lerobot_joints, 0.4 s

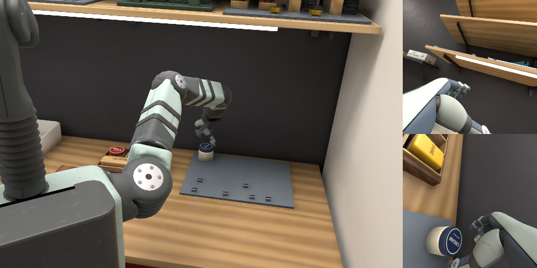R joints 123 29 -61 68 -52 -2 -26, 495 -636 888, 2 -33 -94, 100 8 0, 45, tips 13 0 104, 13 78 105, 6 36 62, -8 34 55. L joints 143 63 41 111 -17 -3 -4, 541 139 1187, 17 -97 -14, -91 -10 -41, 81, tips 13 10 103, 18 -89 104, 3 -89 105, -11 -90 102. Torso joints 629. Base. Camera -529 33 1496, 76 -48 -43, -52 -86 4
{"right_j1.pos": 123.3, "right_j2.pos": 29.0, "right_j3.pos": -61.2, "right_j4.pos": 68.1, "right_j5.pos": -51.6, "right_j6.pos": -2.2, "right_j7.pos": -25.9, "right_grip.pos": 55, "right_thumb_x.pos": 13.1, "right_thumb_y.pos": 0.1, "right_thumb_z.pos": 104.2, "right_index_x.pos": 12.5, "right_index_y.pos": 78.0, "right_index_z.pos": 105.3, "right_middle_x.pos": 5.6, "right_middle_y.pos": 36.3, "right_middle_z.pos": 62.0, "right_ring_x.pos": -8.4, "right_ring_y.pos": 33.9, "right_ring_z.pos": 55.0, "left_j1.pos": 142.5, "left_j2.pos": 62.5, "left_j3.pos": 41.2, "left_j4.pos": 111.2, "left_j5.pos": -17.2, "left_j6.pos": -3.0, "left_j7.pos": -4.0, "left_grip.pos": 100, "left_thumb_x.pos": 12.6, "left_thumb_y.pos": 10.3, "left_thumb_z.pos": 103.3, "left_index_x.pos": 17.8, "left_index_y.pos": -89.0, "left_index_z.pos": 104.3, "left_middle_x.pos": 3.3, "left_middle_y.pos": -89.5, "left_middle_z.pos": 105.3, "left_ring_x.pos": -10.6, "left_ring_y.pos": -90.1, "left_ring_z.pos": 102.1, "t1.pos": 628.8, "forward.pos": 0.0, "left.pos": 0.0, "turn_left.pos": 0.0}

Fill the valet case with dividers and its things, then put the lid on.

{"right_j1.pos": 123.3, "right_j2.pos": 28.8, "right_j3.pos": -61.1, "right_j4.pos": 68.1, "right_j5.pos": -51.5, "right_j6.pos": -2.2, "right_j7.pos": -25.8, "right_grip.pos": 55, "right_thumb_x.pos": 13.1, "right_thumb_y.pos": 0.1, "right_thumb_z.pos": 104.3, "right_index_x.pos": 12.6, "right_index_y.pos": 78.5, "right_index_z.pos": 105.3, "right_middle_x.pos": 5.6, "right_middle_y.pos": 36.3, "right_middle_z.pos": 62.1, "right_ring_x.pos": -8.4, "right_ring_y.pos": 33.9, "right_ring_z.pos": 55.1, "left_j1.pos": 142.5, "left_j2.pos": 62.5, "left_j3.pos": 41.2, "left_j4.pos": 111.2, "left_j5.pos": -17.2, "left_j6.pos": -3.1, "left_j7.pos": -4.0, "left_grip.pos": 100, "left_thumb_x.pos": 12.6, "left_thumb_y.pos": 10.3, "left_thumb_z.pos": 103.3, "left_index_x.pos": 17.8, "left_index_y.pos": -89.0, "left_index_z.pos": 104.3, "left_middle_x.pos": 3.3, "left_middle_y.pos": -89.5, "left_middle_z.pos": 105.3, "left_ring_x.pos": -10.6, "left_ring_y.pos": -90.1, "left_ring_z.pos": 102.1, "t1.pos": 628.8, "forward.pos": -0.2, "left.pos": -0.1, "turn_left.pos": 0.0}
